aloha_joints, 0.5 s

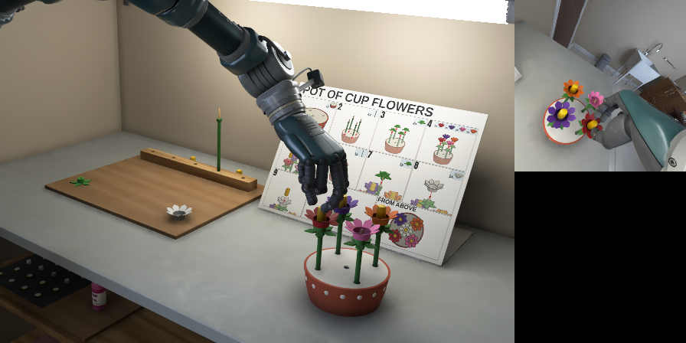R joints 31 116 -72 89 71 -62 113, 181 -749 178, 0 -5 -100, -48 -88 5, 18, tips 15 30 124, 23 63 125, 6 63 125, -10 40 66, -22 40 59. Torso joints 754. Base. Camera -699 -898 543, 90 26 -34, 29 -96 3
[0.541, 2.030, -1.249, 1.558, 1.243, -1.078, 1.974, 0.19, 0.015, 0.030, 0.124, 0.023, 0.063, 0.125, 0.006, 0.063, 0.125, -0.010, 0.040, 0.066, -0.022, 0.040, 0.059, 0.754, 0.000, 0.000, 0.000]

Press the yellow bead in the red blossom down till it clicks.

[0.541, 2.030, -1.249, 1.556, 1.243, -1.078, 1.972, 0.05, 0.015, 0.037, 0.124, 0.023, 0.055, 0.125, 0.006, 0.056, 0.125, -0.010, 0.040, 0.065, -0.021, 0.040, 0.059, 0.754, 0.000, 0.000, 0.000]
